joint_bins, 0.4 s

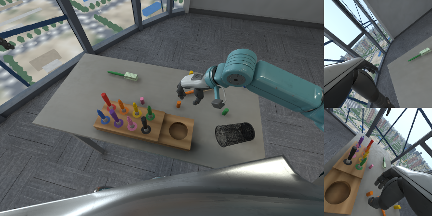R joints 39 52 -47 127 50 -70 16, 410 -166 163, -3 -4 -100, 73 68 -4, 37, tips 15 21 125, 21 73 126, 4 73 125. L joints 44 56 -12 97 60 -76 4, 559 410 308, 14 -3 -99, -98 17 -14, 96, tips 15 12 123, 21 -106 124, 4 -106 125. Torso joints 327. Base. Head -10 60. Camera 127 -12 616, 50 -9 -86, -18 -98 0

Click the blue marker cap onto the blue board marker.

106 165 147 102 141 171 120 97 128 128 128 128 128 128 128 128 128 128 128 128 128 128 128 128 255 128 128 128 128 128 128 128 128 128 128 128 128 128 128 128
